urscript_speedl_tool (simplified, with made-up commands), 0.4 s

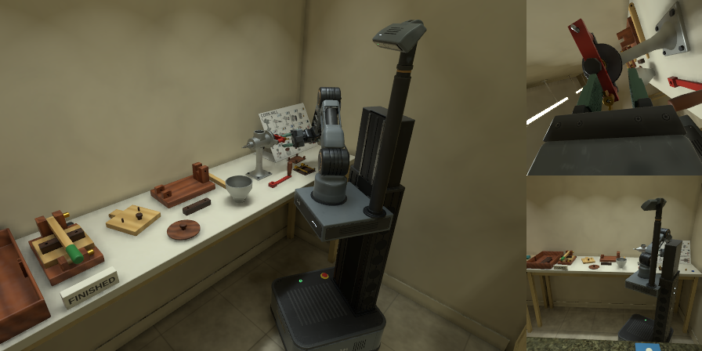R 123 577 1592, -96 14 -26, 19 97 -18, 42. Base. Camera 745, 1 44 90, 100 -2 0

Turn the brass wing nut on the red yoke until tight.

speedl(in_tool([-0.016, 0.057, -0.011, 0.00, 0.00, 0.00]), a=5)
rq_move(141)
set_base([0.000, 0.000, 0.000])
